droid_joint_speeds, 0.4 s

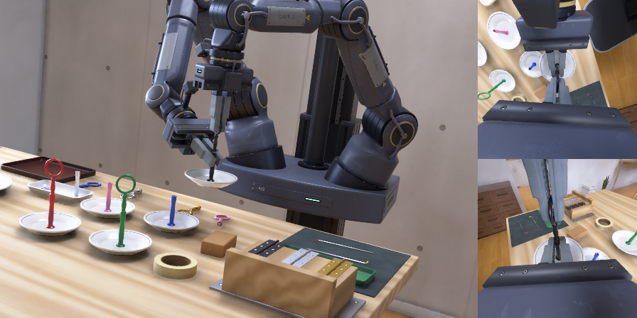R joints 3 34 -4 110 87 44 35, 536 -74 935, 47 80 -38, 87 -50 1, 9. L joints -43 56 -19 50 -1 86 83, 535 -74 1006, 1 0 -100, -79 61 -1, 4. Torso joints 455. Camera 1753 424 1223, -92 -34 -21, -36 92 12

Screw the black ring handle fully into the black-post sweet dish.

[0.00, 0.00, 0.00, 0.00, 0.00, 0.00, 0.00, 1.00, 0.16, -0.02, 0.40, -0.01, -0.33, 0.03, -1.92, 1.00, 0.000]
